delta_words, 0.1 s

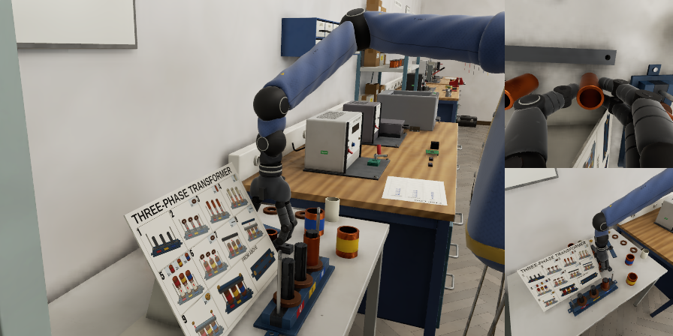R 50 494 1122, 0 100 0, 87 0 -49, 28, tips 0 -26 175, 15 25 177, -15 24 177. Base. Camera 551, 0 26 97, 100 -1 0

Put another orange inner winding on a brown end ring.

R up 36 close 15t500523492i500481493m500481493
